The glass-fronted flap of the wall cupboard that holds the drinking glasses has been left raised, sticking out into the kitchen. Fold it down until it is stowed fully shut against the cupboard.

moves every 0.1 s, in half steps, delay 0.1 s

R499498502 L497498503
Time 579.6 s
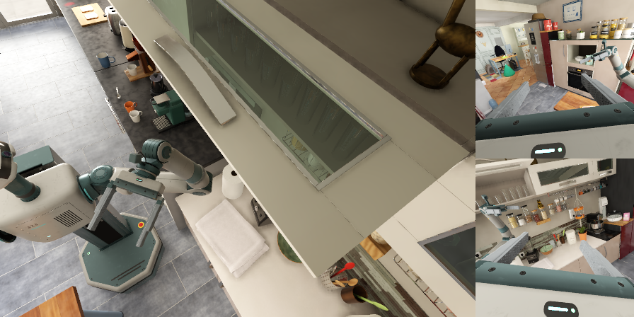C557 R349695212598508519514540410128e231756209 L430668292472520406404495528128e476734371

R499496502 L499496504
R498486501e502490499 L499486502e501490498
R497474503e502476499 L499474502e501478498
R497458503e502462499 L498460501e501464498
R499448504e505452497 L497448503e499452496
R499440504e507448496 L497440503e500448494
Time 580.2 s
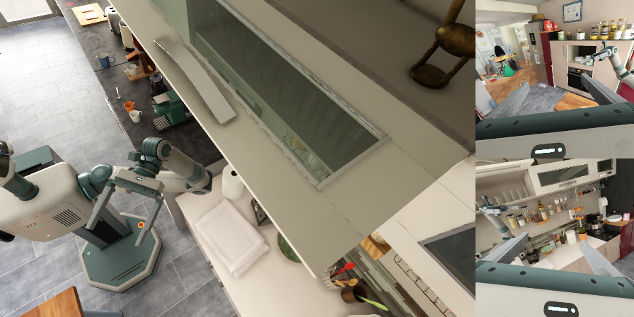C557 R349692212598508519514541410128e231753209 L430665292472520406404495528128e476730371

R499440504e507448496 L499440504e500446494
R499444502e505448497 L499444502e499448496
R498452501e502456499 L499452504e501456498
R498452501e502456499 L497452503e501456496
R497448503e502452499 L497448503e501452498
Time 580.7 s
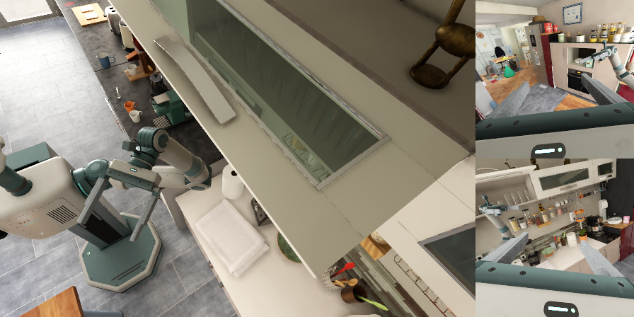C557 R349680212598508519514540410128e232741208 L430653292472520406404495528128e476719370

R499448504e502450499 L498448501e501452498
R499450504e502452499 L497450503e501454498
R499448502e504452499 L499448504e501452496
R498446501e504450499 L499446504e501450498
R498442501e504446499 L499442502e501446498
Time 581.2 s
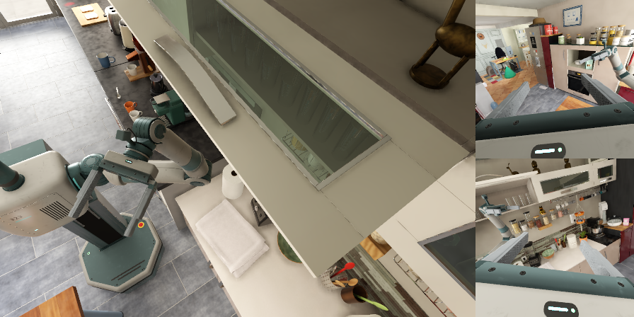C557 R349668212598508519514540410128e232729208 L430642292472520406404495528128e476706370

R497442503e502444499 L498440501e501444498
R499442504e502444499 L497440503e501446498
R499444504e502446499 L497444503e501448498
R499444504e504448499 L497444503e501448498
R498444501e502448499 L499446502e501450498
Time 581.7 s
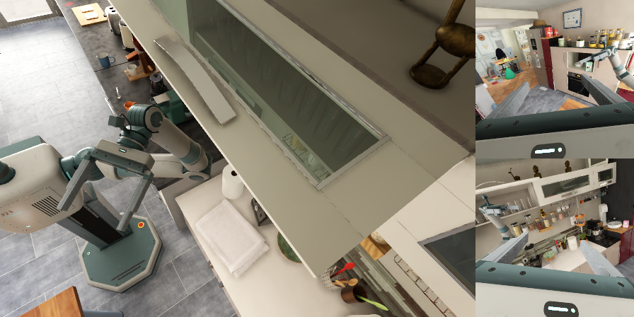C557 R349658212598508519514541410128e232719208 L430631292472520406404495528128e476696370

R498450501e502452501 L499450504e501454498
R498460501e498460501 L499462504e501464502
R499474504e499474502 L497474503e501478502
hold
hold
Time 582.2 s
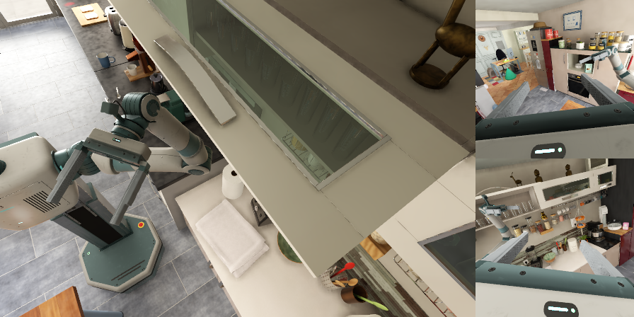C557 R349648212598508519514541410128e231709209 L430621292472520406404495528128e476686371

hold
hold
L507486498500490500479
L519472493502480501460
L533456487504468501460
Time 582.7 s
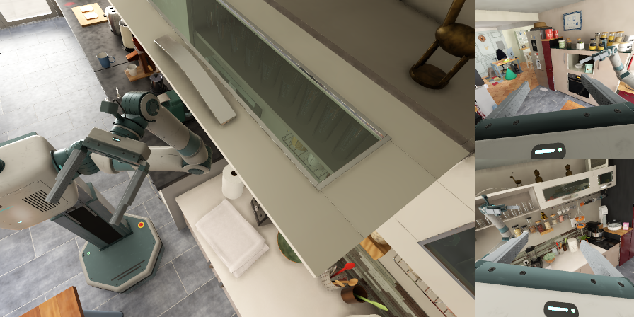C557 R349648212598508519514541410128e231709209 L431620291474520405403495525128e476684371

L544446485504460501460
L552440486504454501460
L557440489503452503460
L560440492505450504460
L564442495505450504468
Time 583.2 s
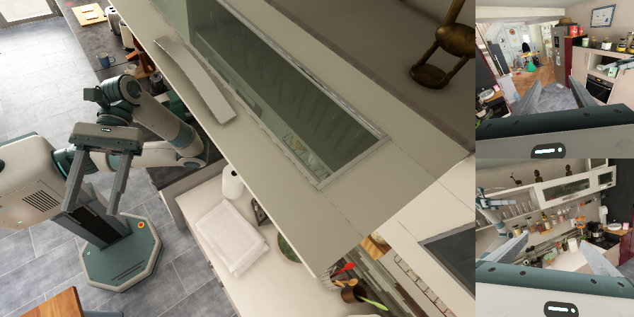C557 R349648212598508519514540410128e231709209 L440611288499523403400494499053e473672369

L565444500506450502500
L564444502504450501479e470426496
L567446507504450501500e469426514
L568448509504450501500e465426519
L571450514504450501500e462426523
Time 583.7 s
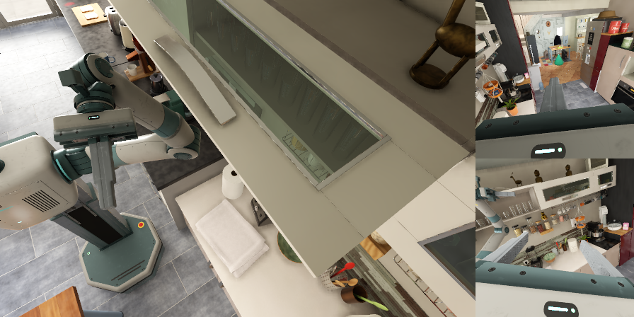C557 R349648211598508519514541410128e231709209 L455598287536528411408492461000e465652369

L571450514504450501500e460428522
L570452516504450501500e458428517
L570454518504452501500e455430512
L571454520504452501500e453434503
L573456523504450501500e453440489
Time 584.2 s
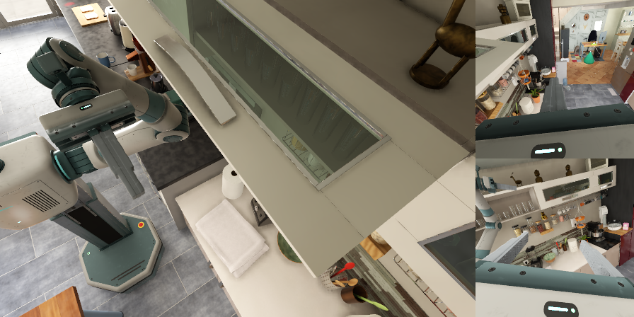C557 R349648212598508519514541410128e231709209 L469589289562531428426493433000e458639373

L572456525504450501500
L569458526504450501500
L569460528504452501500
L571462529506452502500
L570464531506452502500
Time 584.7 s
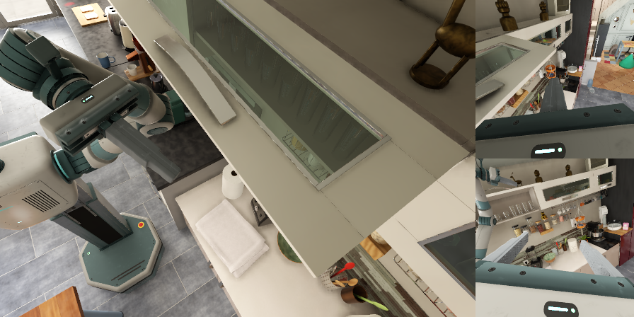C557 R349648211598508519514541410128e231709209 L486580294584535458457494410000e446625367

L570466532506450502500
L569468534504450499500e439456445
L566470538504452499500e435456442
L562474539504456499500
R499498504 L555480539504460499500
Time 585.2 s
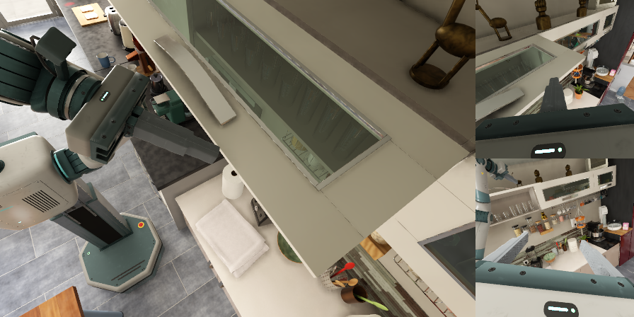C557 R349648211598508519514541410128e231709209 L499574300592538487487498401000e436618358

L544488534504468501500
L534494526502474499500
L520498518502484499500
hold
hold
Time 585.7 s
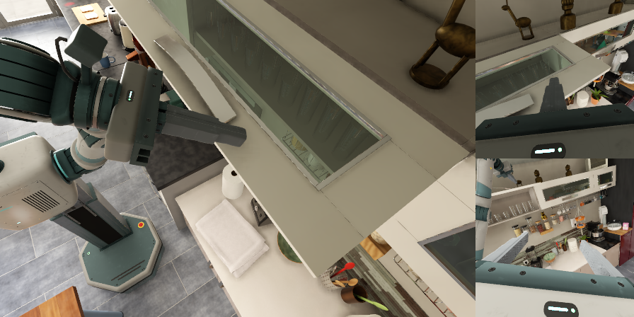C557 R348648211598508519514541410128e231709209 L508571306592538510510500401000e426614346

hold
hold
hold
hold
hold
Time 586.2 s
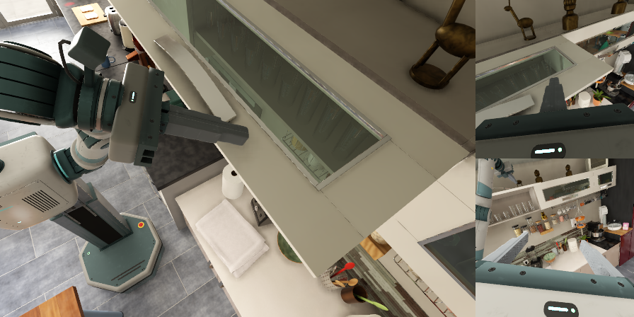C557 R348648211598508519514541410128e231709209 L509571306592538511511500401000e426614345

L500500506
hold
hold
L502516509
L504532509e541516537
L509550511e555524549
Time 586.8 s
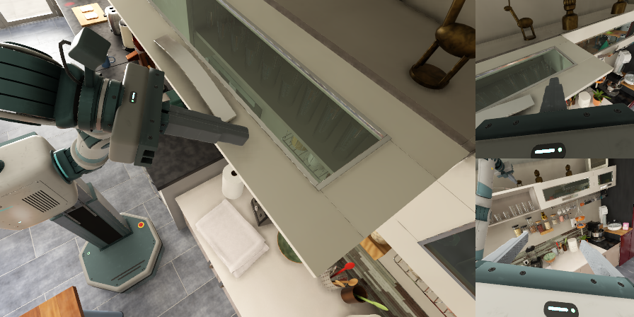C557 R348648211598508519514541410128e231709209 L508572306592538511511500401000e429615349

L513560514499498502500e555526549
L515570515499496502500e553528548
L516582517499494504500e553532546
L525598522499490504500e557540548
L534612526498488506500e553540548
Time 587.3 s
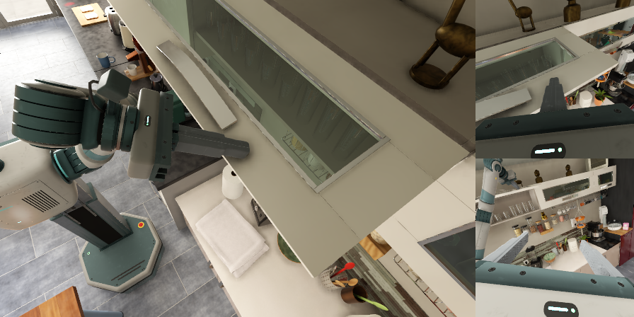C557 R348648211598508519514541410128e231709209 L510583308592537512513500401000e438619358

L544618534498488508500e553544546
L552618538499488510500e546542544
L560612544499488512500e540540541
L565606548499486512500e538540534
L572600552497486512500
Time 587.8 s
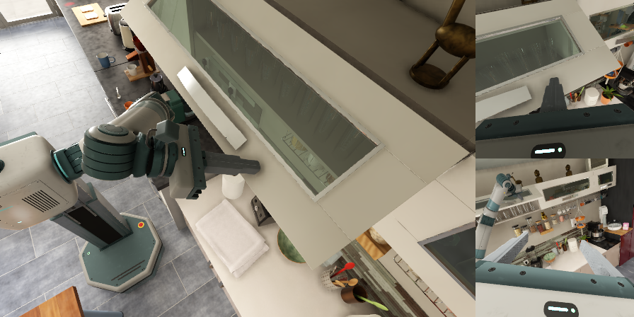C557 R349648212598508519514541410128e231709209 L519607314589541520522500402000e449628370

L578594556496486513500
L585586560496488513500
L590578563496488513500
L595568567496488513500
L595558567494486513500
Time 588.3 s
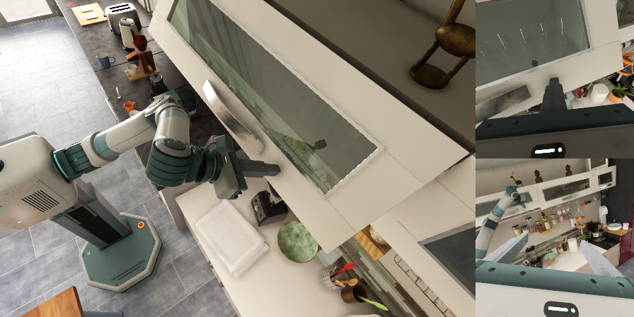C557 R348648211598508519514541410128e231709209 L535625325583549527530500405000e457637376

L592546564495488511500
L587536560495488509500
L578526556498490508500
L569520551498492508500
L557514541498494506500
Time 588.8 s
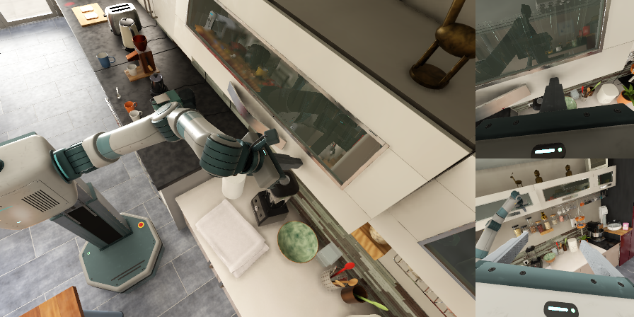C557 R348648211598508519514541410128e231709209 L553634337577556532539500408000e460642375

L548508537497494503500
L539506530
L532504526498496501500
L525502522
L516498517
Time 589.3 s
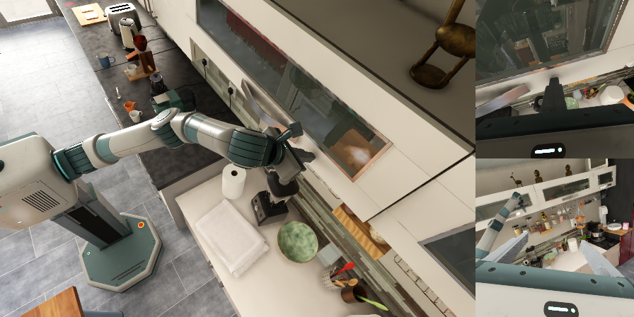C557 R349648211598508519514541410128e231709209 L563636344574558534542500409000e460643369

L507496510
hold
hold
L506496508
hold
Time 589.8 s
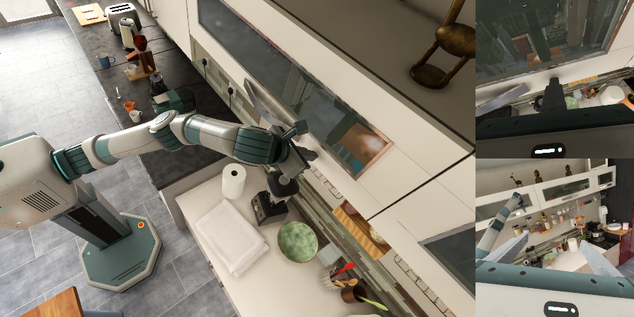C557 R348648211598508519514541410128e231709209 L564637345573560534543500410000e460643367

hold
R501498504 L487496496503500497500
L463498483504500495500
L431502466504500493500
L407506453502500492540e502502542
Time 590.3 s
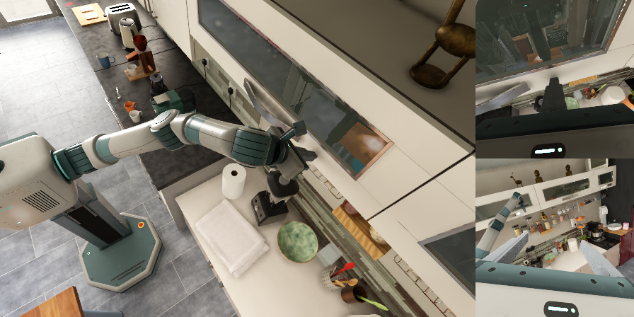C557 R349648211598508519514541410128e231709209 L563637344573558535543500410000e460643369

R495498503 L391510446502500492540
L385516442504500493540
L395520445504500495540
L412522452503500497540e495494496
L435520467501500498540e491486493
